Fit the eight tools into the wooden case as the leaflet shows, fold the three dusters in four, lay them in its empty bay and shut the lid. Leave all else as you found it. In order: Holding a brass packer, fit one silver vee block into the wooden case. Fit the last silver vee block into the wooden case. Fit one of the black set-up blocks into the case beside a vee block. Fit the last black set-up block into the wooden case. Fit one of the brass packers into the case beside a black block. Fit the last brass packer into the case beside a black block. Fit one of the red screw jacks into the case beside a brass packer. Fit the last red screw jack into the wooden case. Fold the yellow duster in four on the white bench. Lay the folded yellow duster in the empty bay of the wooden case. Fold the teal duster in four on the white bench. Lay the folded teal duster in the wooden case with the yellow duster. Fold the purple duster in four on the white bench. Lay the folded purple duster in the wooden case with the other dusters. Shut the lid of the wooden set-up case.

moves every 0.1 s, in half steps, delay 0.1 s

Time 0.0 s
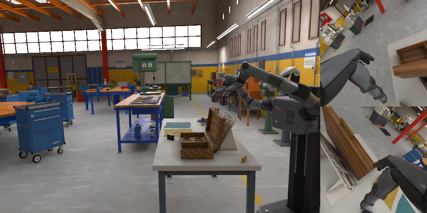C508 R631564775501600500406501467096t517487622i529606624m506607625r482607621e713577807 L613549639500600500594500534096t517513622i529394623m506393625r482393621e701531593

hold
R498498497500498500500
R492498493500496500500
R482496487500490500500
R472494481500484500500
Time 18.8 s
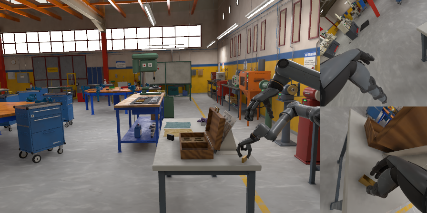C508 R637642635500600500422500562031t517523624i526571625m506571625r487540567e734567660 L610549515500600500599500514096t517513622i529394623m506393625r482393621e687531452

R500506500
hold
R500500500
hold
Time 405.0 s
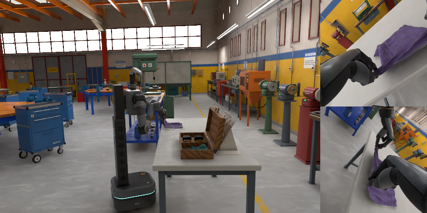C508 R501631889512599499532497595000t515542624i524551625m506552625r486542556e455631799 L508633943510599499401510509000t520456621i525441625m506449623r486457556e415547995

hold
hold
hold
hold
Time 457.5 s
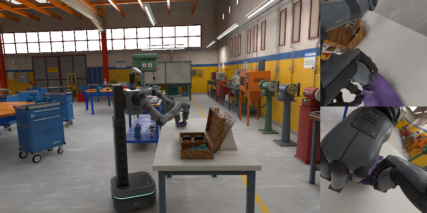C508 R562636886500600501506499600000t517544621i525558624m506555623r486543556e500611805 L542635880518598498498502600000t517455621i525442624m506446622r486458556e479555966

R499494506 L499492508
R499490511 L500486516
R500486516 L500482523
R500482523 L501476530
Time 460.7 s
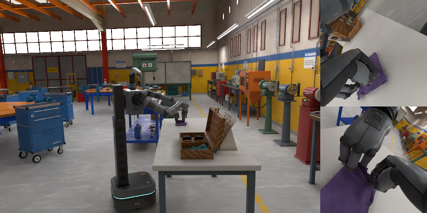C508 R564641931500600501506499600000t517544621i525558624m506554623r486543556e510596837 L544640936517599499498502600000t517455621i525442624m506446622r486458556e460561985

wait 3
L499498498
hold
L500498500
hold
hold
Rt502518492m500492496
R500500500t501510496i500494498m500497498r500499502 Lt502491496i499508497m500503498r500500502
Rt500495500i500502500m500506500r500499505 Lt500506501i500498499m500494501r500502506
R500500500t499484502i501508501m500512502r500497507 Lt500517502i501492500m500488502r500501507
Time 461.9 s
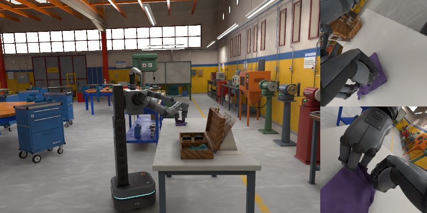C508 R564641931500600501506499600000t517544621i525558624m506555623r486543557e510596837 L544640936517599499498502600000t517455621i525442624m506446622r486458557e460561985

Rt499482502i501509501m500512502r500498507 Lt500519502i501491500m500487502r500500507
Rr500499505 Lr500501505
Rt500494501m500503500r500500504 Lt500506501m500497501
Lr500501502
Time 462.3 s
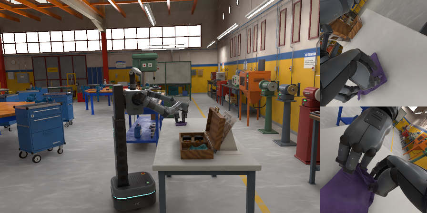C508 R564641931500600501506499600024t517527623i525567625m506567625r487540565e510596837 L544640936517599499498502600024t517473623i525433624m506433624r487459566e460561985

Rr500500501
R500500500t500501500 L498502501t500499500
R500502500i500499500
L498502501
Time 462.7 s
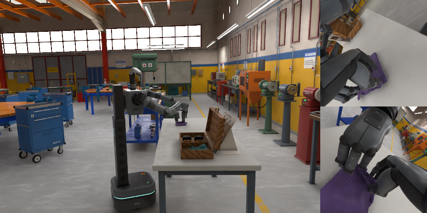C508 R564641931500600501506499600025t517526624i525568625m506567624r487540567e510596837 L544640936517599499498502600025t517474624i525433624m506433625r487460567e460561985

R500504500
L500502500
R498502501 L500502500
R498502501 L498502501
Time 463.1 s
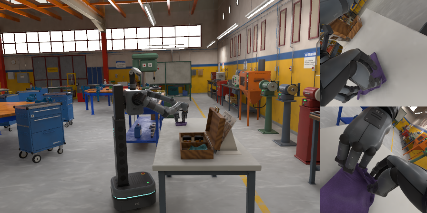C508 R564642931500600501506499600024t517527624i525567625m506567624r487540567e510597837 L544641936517599499498502600024t517473624i525433624m506433625r487460567e460561985

R500504503 L498502501
R501502507 L499502506
R502500512 L500502510
R501500514 L500502516
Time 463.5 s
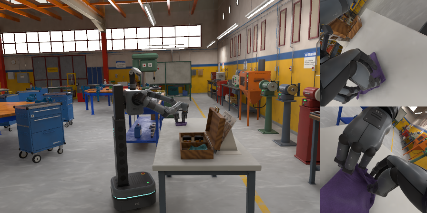C508 R564643933500600501506499600024t517527624i525567625m506567624r487540567e510596839 L544641937517599499498502600024t517473624i525433624m506433625r487460567e459561985

R501502520 L499500518
R500500523 L498500520
R500500523 L498500520
R501498520 L498498520
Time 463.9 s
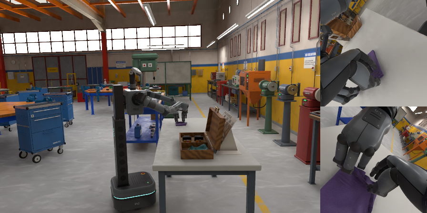C508 R564643937500600501506499600024t517527624i525567625m506568624r487540567e510594843 L543642941517599499498502600024t517473624i525433624m506433625r487460567e458562985

R501494517 L498494517
R502486512 L495486517
R499476506 L491478517
R496468498 L485470517
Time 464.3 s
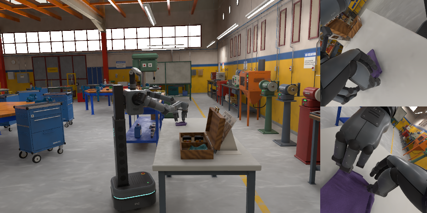C508 R565640940500600501506499600024t517527624i525567625m506568624r487540567e510591846 L542639946517598499498502600024t517473624i525433624m506433625r487460567e456561987

R497462492 L484464515e480474513
R497462490 L484462512e482474509
R498464491 L487464513e481478508
R498474494 L489474509
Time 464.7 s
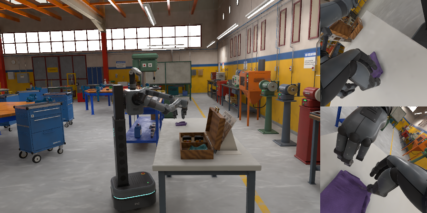C508 R564632939500600501506499600024t517527624i525567625m506568624r487540567e511591843 L539631949517598499498502600024t517473624i525433624m506433625r487460567e451556989

R498482497 L493482508
hold
R502498499
hold
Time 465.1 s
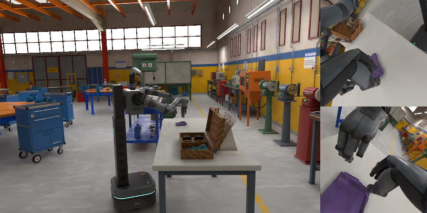C508 R564630938500600501506499600024t517527624i525567625m506568624r487540567e512590843 L538629950517598499498502600024t517473624i525433624m506433625r487460567e450555990

hold
R496500495t500497500i500503500m500502500 L497496502500496500500t500503500i500497500m500497499
R494500489t500493500i501507500m500507500e507504479 L492490506498492501500t500505500i500495500m500495499
R491500479m500506500 L487484510498488501500
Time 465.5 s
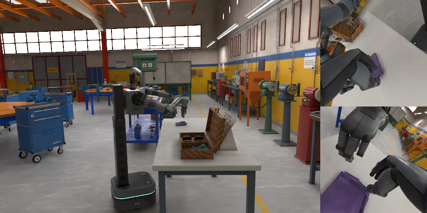C508 R563630937500600501506499600026t517525624i525568625m506569624r487540567e512590842 L538629950517599499496502600027t517475624i526431624m506431625r487460567e450554990

R489500470500502500500 L484480512498484504500
R484502461 L478472517497478505500
R482502455 L473468521495472507500
R483504452501502502500 L472464525495470507500
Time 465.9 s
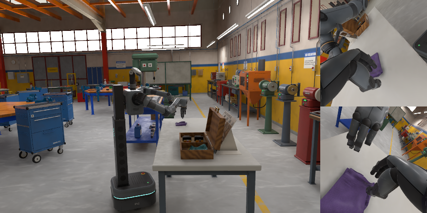C508 R561630931501600501507499600037t517520624i526574625m506574624r487540567e512594834 L534624953514599499482504598034t517478624i526428624m506428624r487460567e444551992

R482504455 L473464524494468505500
R485508458 L476462524491468505500
R486510463 L476462524490470503500
R487514467500502500500 L479464525490470503500
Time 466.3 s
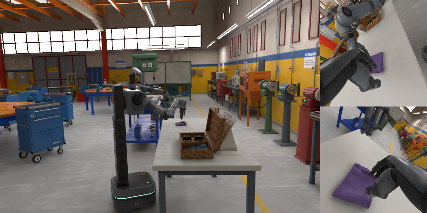C508 R557631921500600502508498600037t517520624i526574625m506574624r487540567e511600824 L528616959511599496459508591034t517478624i526428624m506428624r487460567e433546994

R486514470 L482464525488470502500
R488514472 L483462524490470500500
R490514475 L482464522490470500500
R493514478 L485470520491476502500
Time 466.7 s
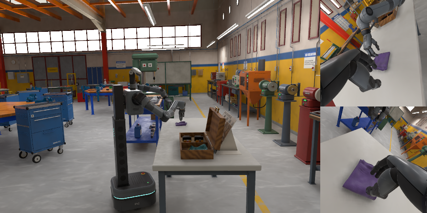C508 R554635914500600502509498600037t517520624i526574625m506574624r487540567e508604816 L524607964512599491437515576034t517478624i526428624m506428624r487460567e420540994

R493510482498502501500 L488476517493480501500
R496508488 L493484511494486499500
R497504492 L495490507497492500500
L497496502
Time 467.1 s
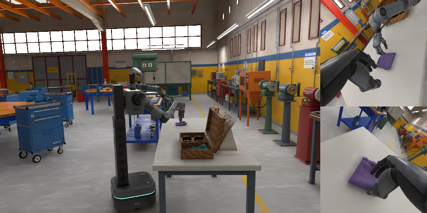C508 R553636912500600502510498599037t517520624i526574625m506574624r487540567e506606813 L522603967513598488429518569034t517478624i526428624m506428624r487460567e415539993

R499500498 L500498500500498500500
hold
hold
R500504500
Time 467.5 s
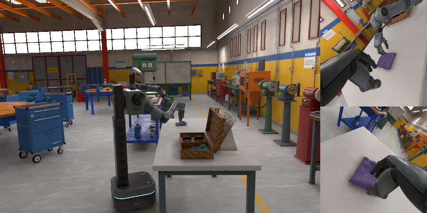C508 R553637911500600502510498599037t517520624i526574625m506574624r487540567e506606813 L522603967513598488428518568034t517478624i526428624m506428624r487460567e414538993

R500508500
R500514500497500500500
R501518502
R501522502496500501500
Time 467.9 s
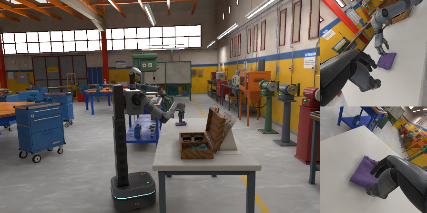C508 R553639911500600501510499600037t517520624i526574625m506574624r487540567e506606813 L522603967513598488428517568034t517478624i526428624m506428624r487460567e414538993

R500522500496500501500
R500520500497500500500
R500518500497500500500
R500516500
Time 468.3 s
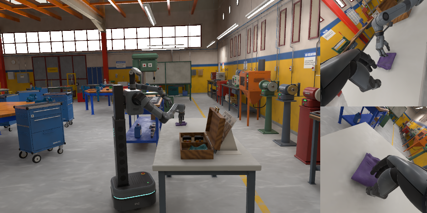C508 R553644911500600498510502599037t517520624i526574625m506574624r487540567e506607814 L522603967513598488428517568034t517478624i526428624m506428624r487460567e414538993

R500512500
R500512500
R500510500
R500508500
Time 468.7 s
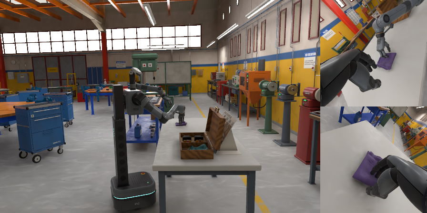C508 R553646911500600497510503599037t517520624i526574625m506574624r487540567e505607815 L522603967513598488428517568034t517478624i526428624m506428624r487460567e414538993

hold
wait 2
R500502500
R500504500
hold
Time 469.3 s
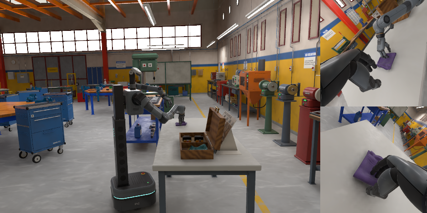C508 R553647911500600497510503599037t517520624i526574625m506574624r487540567e505607815 L522603967513598488428517568034t517478624i526428624m506428624r487460567e414538993

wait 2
R500502500
R500504500
Rm500501501
hold
Ri500501500
